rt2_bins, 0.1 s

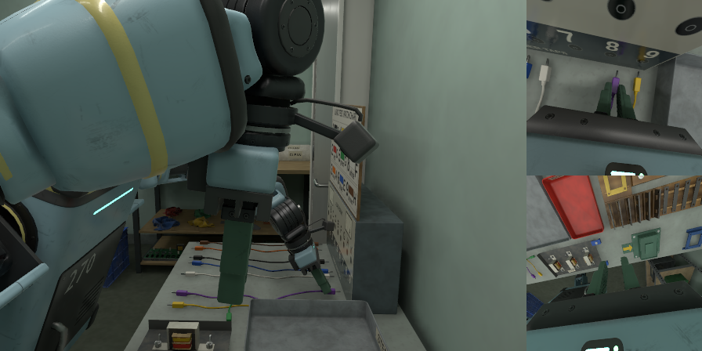R 399 -348 354, -12 1 -99, -1 -100 -1, 25. L 566 268 37, 50 -4 -86, -5 -100 1, 11. Base. Camera 433 -666 508, -3 98 -19, 100 3 0

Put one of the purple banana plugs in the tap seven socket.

0 128 128 128 128 128 128 197 127 146 134 127 129 131 255 128 128 128
